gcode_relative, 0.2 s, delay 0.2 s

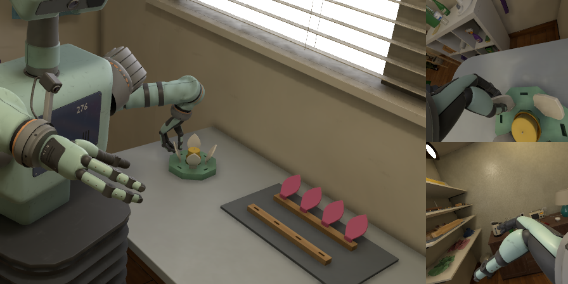R 440 -253 534, 67 64 -38, 73 -66 17, 81, tips 13 -10 103, 18 89 104, 3 90 105. L -33 593 69, 31 18 -93, 82 45 36, 6, tips 13 -30 105, 17 -49 105, 3 -48 106. Base. Camera 852 -786 937, -43 78 -46, 85 52 9

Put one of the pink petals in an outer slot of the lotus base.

T2 G91 G1 X0.0 Y0.0 Z0.0 A0.0 B0.0 C0.0 S14.7
